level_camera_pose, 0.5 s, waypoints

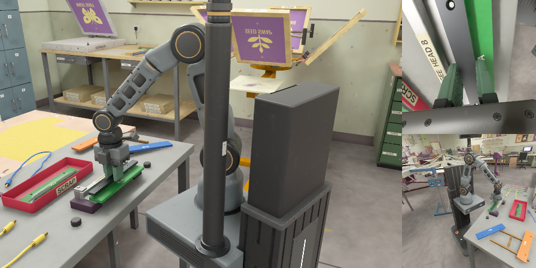R -270 521 949, 1 100 0, 92 -1 -38, 21. Base. Camera 586, 0 37 93, 100 -1 0
R433630487501600500592499462021 B500500500

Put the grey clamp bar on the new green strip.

R433632487501600501593499462040
